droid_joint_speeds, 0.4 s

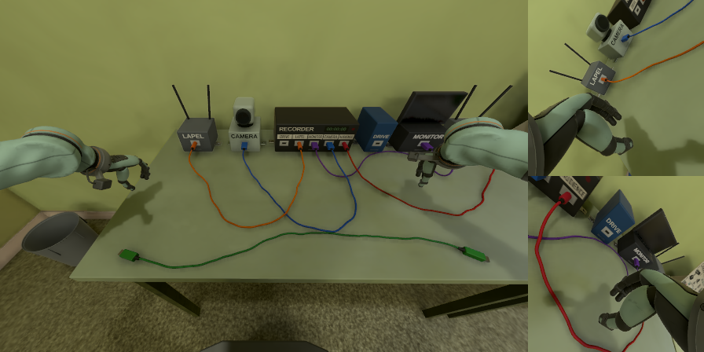R joints 81 92 -72 101 86 -83 88, 559 -463 81, -8 -12 -99, 86 -50 -1, 32, tips 13 17 105, 18 62 105, 3 61 105. L joints 74 96 -65 111 92 -56 38, 545 362 83, 5 13 -99, -95 31 -1, 33, tips 12 -16 104, 17 -62 106, 3 -62 105. Torso joints 179. Base. Head 0 32. Camera 193 0 448, 72 0 -70, 0 -100 0

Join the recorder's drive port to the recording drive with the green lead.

[0.00, -0.02, 0.00, -0.03, 0.00, 0.00, -0.01, 0.60, 0.000, 0.000, 0.000, 0.000, 0.000, 0.000, 0.000, 0.000, 0.000, 0.00, -0.02, 0.00, -0.03, 0.00, -0.01, -0.01, 0.59, 0.000, 0.000, 0.000, 0.000, 0.000, 0.000, 0.000, 0.000, 0.000, 0.000, -0.268, -0.063, 0.000, 0.00, 0.00]
